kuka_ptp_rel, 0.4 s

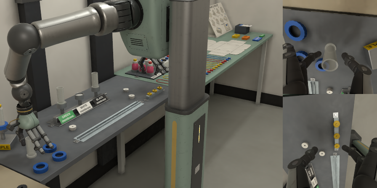R joints 97 82 -125 129 -68 -16 -47, 314 -383 140, -2 0 -100, -100 0 2, 66, tips 0 -43 145, 23 103 129, 0 41 146, -23 102 129. L joints 82 75 -122 104 -53 -10 -64, 366 457 53, -3 0 -100, 100 0 -3, 55, tips 0 42 145, 23 -98 133, 0 -31 147, -23 -100 131. Torso joints 796. Base. Camera -738 1305 806, 51 -77 -38, -84 -55 -1

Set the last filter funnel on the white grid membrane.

R: GRIP(65.7)
L: PTP_REL {A1 -0.04, A2 -0.02, A3 -0.05, A4 0.00, A5 0.07, A6 -0.02, A7 0.01}
L: GRIP(29.6)
L: SET_thumb({thumb_x 0.0, thumb_y -13.2, thumb_z 0.1})
L: SET_middle({middle_x 0.0, middle_y 6.7, middle_z 0.1})
